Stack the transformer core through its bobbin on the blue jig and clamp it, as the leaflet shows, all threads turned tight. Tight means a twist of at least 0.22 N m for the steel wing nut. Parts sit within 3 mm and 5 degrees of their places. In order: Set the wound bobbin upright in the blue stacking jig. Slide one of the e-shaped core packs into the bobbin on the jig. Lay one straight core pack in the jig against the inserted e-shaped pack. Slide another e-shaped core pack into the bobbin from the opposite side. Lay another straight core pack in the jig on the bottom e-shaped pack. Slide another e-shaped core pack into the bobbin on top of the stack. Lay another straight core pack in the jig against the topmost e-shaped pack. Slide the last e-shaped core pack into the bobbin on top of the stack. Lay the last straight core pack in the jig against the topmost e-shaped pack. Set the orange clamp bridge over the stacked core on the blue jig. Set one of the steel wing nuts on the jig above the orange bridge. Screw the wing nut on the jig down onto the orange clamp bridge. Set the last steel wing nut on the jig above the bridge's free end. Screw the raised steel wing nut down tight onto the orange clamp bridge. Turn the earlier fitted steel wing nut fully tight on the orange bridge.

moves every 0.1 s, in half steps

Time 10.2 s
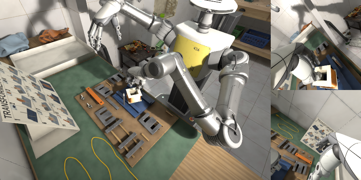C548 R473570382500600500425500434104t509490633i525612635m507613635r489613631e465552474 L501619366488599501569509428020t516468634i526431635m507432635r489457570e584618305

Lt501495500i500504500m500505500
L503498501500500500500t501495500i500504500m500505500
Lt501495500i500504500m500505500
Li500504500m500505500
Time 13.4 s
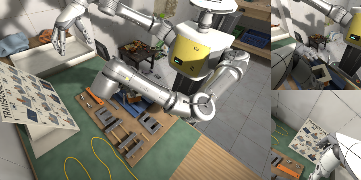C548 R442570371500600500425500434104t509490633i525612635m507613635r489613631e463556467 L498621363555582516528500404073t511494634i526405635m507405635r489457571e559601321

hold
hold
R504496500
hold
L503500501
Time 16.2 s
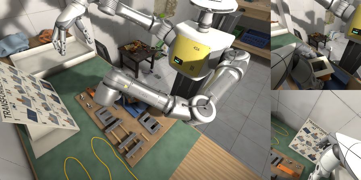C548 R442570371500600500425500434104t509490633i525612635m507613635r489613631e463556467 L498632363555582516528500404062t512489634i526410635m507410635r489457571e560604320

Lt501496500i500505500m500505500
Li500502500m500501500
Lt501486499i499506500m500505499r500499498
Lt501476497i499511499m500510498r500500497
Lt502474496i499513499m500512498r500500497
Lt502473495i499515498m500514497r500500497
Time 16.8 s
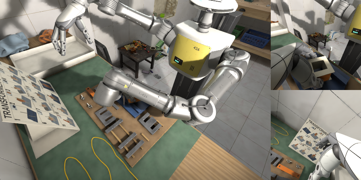C548 R442570371500600500425500434104t509490633i525612635m507613635r489613631e463556467 L498632363555582516528500404057t513486634i526412636m507412635r489457568e560604320

Lt502473495r500500497
Lt502473495r500500497
L504498500t502473495m499514497r500499497
Lt502473495r500499497
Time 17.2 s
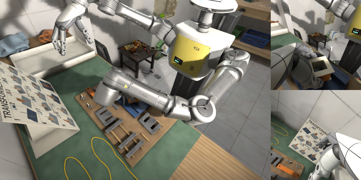C548 R442570371500600500425500434104t509490633i525612635m507613635r489613631e463556467 L498632363555582516528499404057t513486634i526413636m507412635r489456564e560604320

L504492500t502473495r500499497
L504484500t502473495
L503470501t502473495r500499498
L503458501t501473495
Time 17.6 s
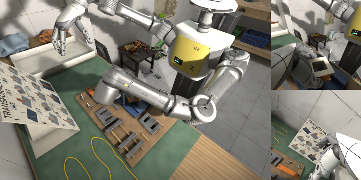C548 R442570371500600500425500434104t509490633i525612635m507613635r489613631e463556467 L498629363555582516528500404057t513486634i526413636m506413635r489455561e560603320

L503452501t501473495r500498499
L503448501498498501500t501473495
L504452502490490504500t501473495
L503458505478482507500t501473495e515456486
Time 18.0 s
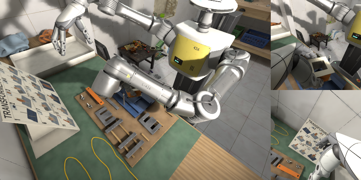C548 R442570371500600500425500434104t509490633i525612635m507613635r489613631e463556467 L498620363553583514533495406057t513486634i526413636m506413635r489453560e561597319

L506468506472478508500t501473495
L506474506472476508500t501473495
L503484505473476510500t501473495
L503492505473476510500t501473495
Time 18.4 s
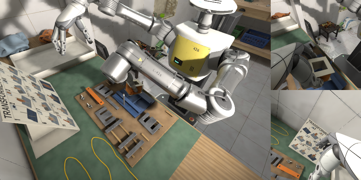C548 R442570371500600500425500434104t509490633i525612635m507613635r489613631e463556466 L498617364546589505549479415057t513486634i526413636m506413635r489453560e566589315

L503494505473478510500t501473495
L503494505473478510500t501473495
L503494505473476510500t501473495
L504494507472476508500t501473495
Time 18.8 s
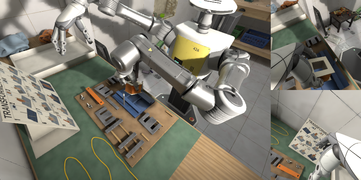C548 R442570371500600500425500434104t509490633i525612635m507613635r489613631e463557466 L498617364541591494564467431057t513486634i526413636m506413635r489453560e569583313

L504492507470476509500t501473495m500514497
L504494507471478511500t501473495
L504494507473478510500t500473495
L503496505472478508500t500473495
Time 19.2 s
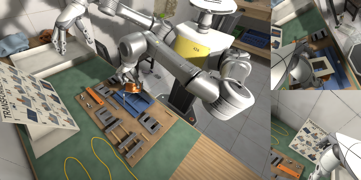C548 R442570371500600500425500434104t509490633i525612635m507613635r489613631e463557466 L498616365537591482577459450057t513486634i526413636m507413635r489453560e571577313

L503494505472476508500t500473495
L502496506471476511500t500473495
L503496508471478511500t500473495
L504496507472478508500t500473495e486464523
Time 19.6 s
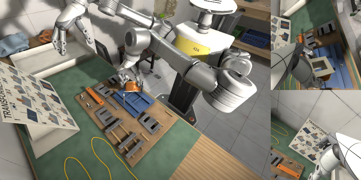C548 R442570371500600500425500434104t509490633i525612635m507613635r489613631e463557466 L498617365535588469586457473057t513486634i526413636m507412635r489453560e570570316

L504496507472478508500t500473495
L502496506472478508500t500473495
L502496506472478508500t500473495
L502494506470476509500t500474495
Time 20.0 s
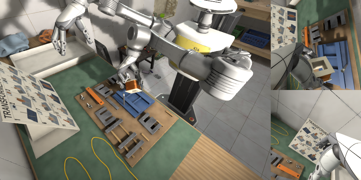C548 R442570371500600500425500434104t509490633i525612635m507613635r489613631e463556467 L498617366536583458591459497057t513486634i526413636m507412635r489453560e566563322

L503496508470478509500t500474495
L503496508470478509500t500473495
L502498506472478508500t500474495e475468547
L502498506472478508500t500474495e477454557
